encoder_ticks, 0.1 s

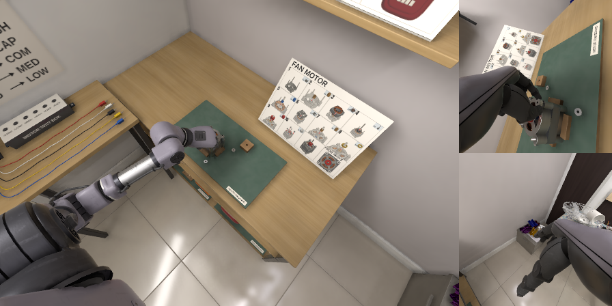R joints -3 7 135 -21 -100 67, 403 -362 246, 31 13 -94, 39 -92 0, 96, tips 15 -12 123, 26 105 124, 5 106 125, -16 106 122, -40 102 103. L joints -15 34 114 40 -48 -39, 449 376 104, 34 19 -92, -72 68 -12, 1, tips 14 -35 123, 21 -59 125, 5 -43 69, -11 -40 60, -27 -38 55. Torso joints 480. Base. Head 43 63. Camera 206 43 833, 33 31 -89, 68 -73 0
2015,2128,3580,1807,907,2806,96,15,-12,123,26,105,124,5,106,125,-16,106,122,-40,102,103,1882,2437,3347,2507,1505,1607,1,14,-35,123,21,-59,125,5,-43,69,-11,-40,60,-27,-38,55,480,0,0,2048,2540,2766

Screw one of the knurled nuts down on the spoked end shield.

2014,2128,3580,1806,908,2806,96,15,-12,123,26,105,124,5,106,125,-16,106,122,-40,102,103,1930,2547,3280,2860,1452,1276,0,17,-49,118,21,-41,118,5,-43,66,-11,-41,57,-27,-38,54,480,0,0,2048,2540,2766
